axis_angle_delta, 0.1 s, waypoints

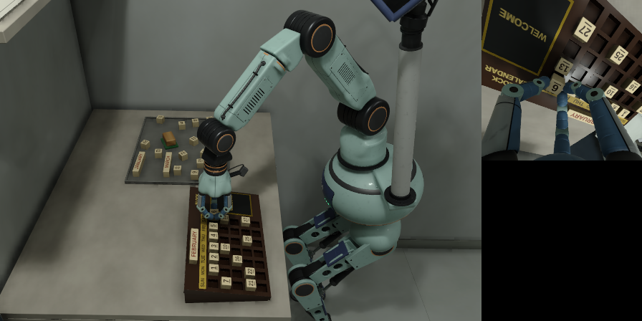R 430 261 81, 3 4 -100, 2 100 4, 17, tips 0 -30 148, 8 6 147, -8 6 147. Base. Camera 443 1186 960, -7 -80 -60, -100 7 2

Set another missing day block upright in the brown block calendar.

position: 0.1 0.0 -0.5; rotation: 0.12 -0.87 0.48 0.1; gripper: 0.3; thumb: 0.0 0.8 -0.3; index: -0.1 -0.5 -0.2; middle: 0.2 -0.5 -0.2
base: 0.0 -0.1 0.0
